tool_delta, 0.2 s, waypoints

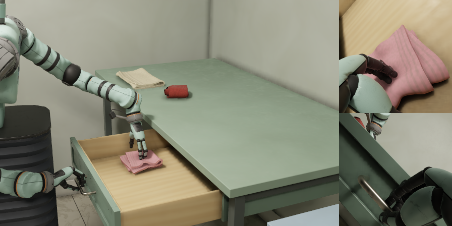R -297 732 1366, 51 76 40, 60 -65 47, 7, tips 14 27 105, 18 49 105, 3 46 104. L -131 748 1672, -11 98 17, -53 -20 82, 71, tips 13 2 105, 18 -82 105, 4 -81 105. Base. Camera 1445, 0 33 94, 100 0 0

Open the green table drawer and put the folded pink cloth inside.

R500500498500500500522t499488499i500515499m500515500 L500501499500500500508t500501500i500492497m501492498 B500500500
